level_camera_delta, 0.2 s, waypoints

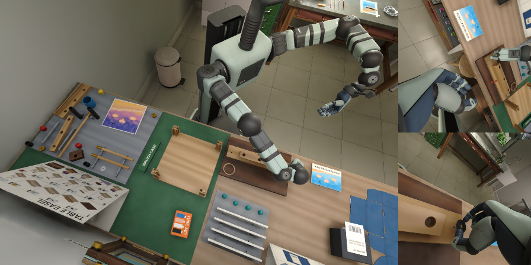R 466 909 234, -7 100 1, 74 4 67, 11, tips 14 22 91, 15 55 92, 5 38 54, -9 36 48. L 581 718 446, -93 28 -24, -33 -91 25, 20, tips 12 -23 105, 18 -55 105, 3 -55 105, -10 -56 102. Base. Camera 962, 3 91 42, 100 -3 0

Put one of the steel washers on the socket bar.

R504506498500501500489t500504498i501495498m500500500r500500500 L500500500500500500499t500500500i500500500m500501500r500500500
